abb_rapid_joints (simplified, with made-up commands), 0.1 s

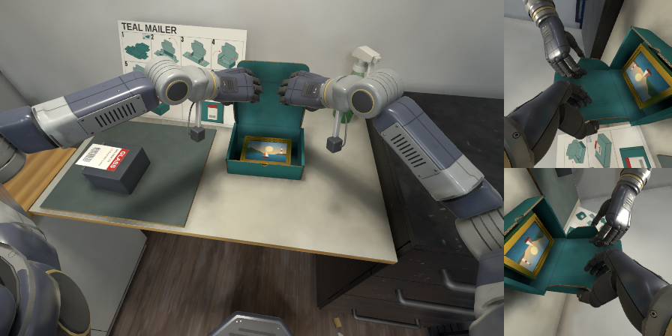R joints 30 67 -65 86 60 -50 -48, 640 -37 1084, 70 0 -72, 14 98 14, 41, tips 15 18 124, 21 75 125, 4 75 125, -12 75 122, -27 77 109. L joints 46 87 -89 90 79 -30 -43, 636 112 1084, 70 4 -71, -19 97 -14, 42, tips 15 -18 124, 21 -74 125, 4 -75 125, -12 -75 122, -28 -77 109. Torso joints 619. Base. Head 8 52. Camera 109 11 1474, 61 9 -79, 14 -99 0
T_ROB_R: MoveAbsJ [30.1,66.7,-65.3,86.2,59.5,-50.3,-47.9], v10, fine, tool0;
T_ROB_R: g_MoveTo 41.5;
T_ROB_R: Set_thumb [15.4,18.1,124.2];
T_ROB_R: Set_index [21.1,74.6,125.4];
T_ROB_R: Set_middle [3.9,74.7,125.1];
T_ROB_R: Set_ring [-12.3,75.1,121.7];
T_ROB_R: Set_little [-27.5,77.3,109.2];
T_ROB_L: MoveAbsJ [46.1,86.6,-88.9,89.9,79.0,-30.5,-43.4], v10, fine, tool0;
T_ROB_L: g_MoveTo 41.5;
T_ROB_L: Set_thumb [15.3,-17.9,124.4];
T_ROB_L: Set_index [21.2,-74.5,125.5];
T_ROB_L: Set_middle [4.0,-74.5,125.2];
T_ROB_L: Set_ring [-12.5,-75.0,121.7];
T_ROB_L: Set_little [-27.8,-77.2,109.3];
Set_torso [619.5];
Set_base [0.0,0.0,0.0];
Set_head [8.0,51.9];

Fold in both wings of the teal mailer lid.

T_ROB_R: MoveAbsJ [31.6,62.8,-63.2,85.2,67.9,-44.6,-55.7], v200, fine, tool0;
T_ROB_R: g_MoveTo 26.5;
T_ROB_R: Set_thumb [15.7,22.7,123.9];
T_ROB_R: Set_middle [4.0,75.3,125.7];
T_ROB_R: Set_ring [-12.7,74.8,121.8];
T_ROB_R: Set_little [-27.4,76.6,109.2];
T_ROB_L: MoveAbsJ [47.7,80.0,-85.5,88.4,90.2,-27.2,-57.5], v300, fine, tool0;
T_ROB_L: g_MoveTo 26.6;
T_ROB_L: Set_thumb [16.3,-22.9,124.4];
T_ROB_L: Set_index [21.1,-73.9,125.6];
T_ROB_L: Set_middle [4.0,-74.0,125.3];
T_ROB_L: Set_ring [-12.6,-74.5,121.8];
T_ROB_L: Set_little [-27.5,-76.8,109.4];
Set_base [0.2,0.0,0.0];
Set_head [7.9,51.9];
